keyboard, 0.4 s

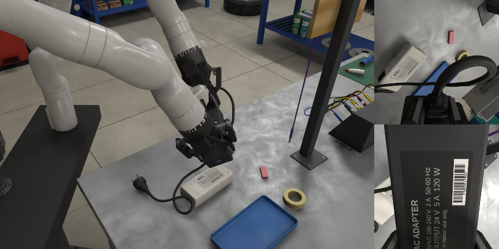R 69 544 589, 45 87 19, 89 -46 -1, 64. L 58 495 736, 41 80 -44, 89 -46 0, 27. Camera 730, 0 61 79, 100 0 0

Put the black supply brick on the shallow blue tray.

R> w2 x13 L> s1 z23
